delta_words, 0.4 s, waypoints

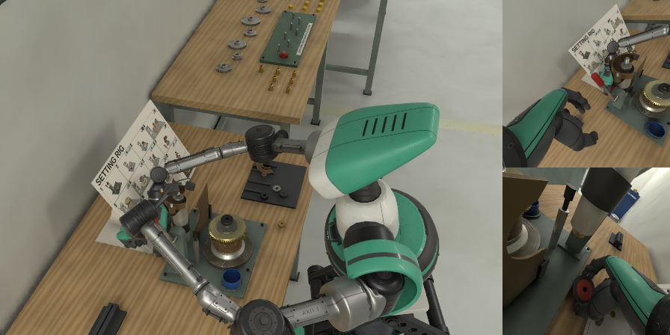R -252 1306 1083, 11 99 -4, -15 -3 -99, 56, tips 15 10 124, 24 80 126, 6 82 125, -10 41 57, -22 42 51. L -233 1038 862, 29 95 7, 70 -17 -69, 45, tips 15 -17 124, 23 -77 125, 6 -77 125, -10 -40 66, -21 -39 60. Base. Camera 1321, 1 67 74, 100 -1 0

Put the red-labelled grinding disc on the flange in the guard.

R left 1 up 17 away 1 tipaway 0 close 17t500510499i500497500m500495499r500501499l501499500 L right 0 open 1t500500500i500500500m500500500r500500500l500500500 B500500500
